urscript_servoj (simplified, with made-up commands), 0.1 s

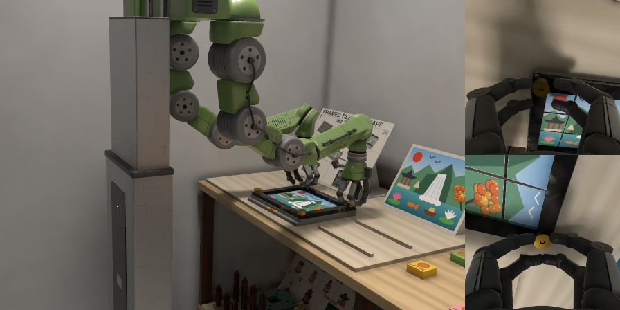R joints -7 8 39 58 132 132 121, 552 -139 46, 0 0 -100, 95 31 0, 19, tips 18 -17 131, 18 18 130, -18 6 130, -18 -6 130. L joints -10 4 39 64 130 135 -122, 531 120 45, 0 0 -100, 14 -99 0, 29, tips 19 23 131, 18 -22 131, -18 -23 130, -18 23 130. Torso joints 707. Base. Camera -560 -1414 581, 45 86 -22, 89 -46 3
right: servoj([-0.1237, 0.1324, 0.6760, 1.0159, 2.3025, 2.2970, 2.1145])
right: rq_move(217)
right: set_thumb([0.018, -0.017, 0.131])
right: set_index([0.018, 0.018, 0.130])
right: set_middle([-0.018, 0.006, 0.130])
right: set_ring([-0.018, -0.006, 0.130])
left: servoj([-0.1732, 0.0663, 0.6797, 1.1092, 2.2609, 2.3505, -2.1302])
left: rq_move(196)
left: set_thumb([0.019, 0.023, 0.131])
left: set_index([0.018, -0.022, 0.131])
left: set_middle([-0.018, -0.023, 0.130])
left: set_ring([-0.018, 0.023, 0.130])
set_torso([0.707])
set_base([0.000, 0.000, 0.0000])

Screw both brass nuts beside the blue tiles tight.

right: servoj([-0.1225, 0.1331, 0.6763, 1.0153, 2.3031, 2.2976, 2.1133])
right: rq_move(247)
right: set_thumb([0.018, -0.012, 0.129])
right: set_index([0.016, 0.011, 0.128])
right: set_middle([-0.018, 0.000, 0.127])
right: set_ring([-0.018, 0.000, 0.127])
left: servoj([-0.1880, 0.1131, 0.5989, 1.1568, 2.2501, 2.3666, -1.6450])
left: rq_move(198)
left: set_thumb([0.019, 0.022, 0.131])
left: set_middle([-0.018, -0.023, 0.131])
left: set_ring([-0.018, 0.022, 0.130])
set_base([0.000, 0.000, 0.0003])
